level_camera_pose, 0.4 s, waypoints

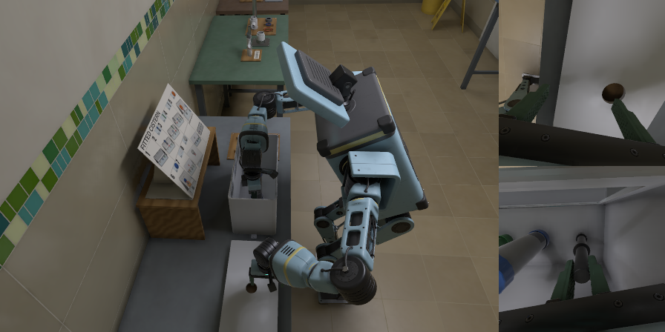R -28 1095 945, 0 100 0, 11 0 -99, 21. L 15 1192 608, -1 100 1, -100 -1 8, 98. Base. Camera 1264, -3 70 71, 100 4 0
R493774486500600500511500401021 L504798402499600501400499508098 B500500500

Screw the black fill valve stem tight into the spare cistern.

R493774486500600500432500426000
